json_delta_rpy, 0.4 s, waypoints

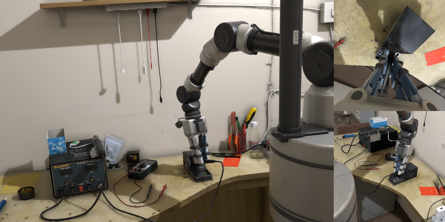R 490 262 838, -22 -11 -97, 43 -90 0, 17. Camera -910 559 1393, 96 -12 -24, -14 -99 -6

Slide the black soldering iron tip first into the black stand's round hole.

{"arm": {"rotation": {"roll": 0.0, "pitch": 0.0, "yaw": 0.5}, "grip": 0.30}}
